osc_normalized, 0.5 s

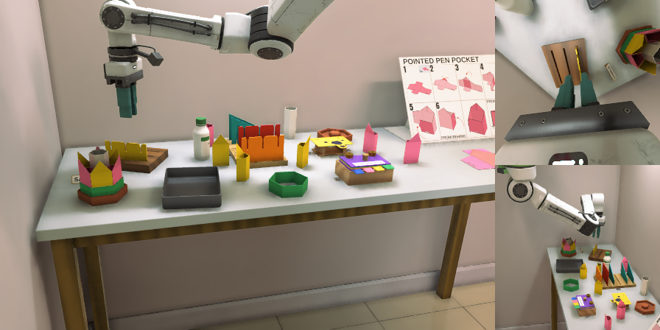R 896 0 146, 1 0 -100, -46 89 0, 17. Base. Camera -3 646 443, 58 -72 -38, -77 -63 1

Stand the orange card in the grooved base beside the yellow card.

[-0.522, -0.477, 0.089, 0.002, 0.005, 0.245, 0.65, 0.000, 0.000, 0.000]
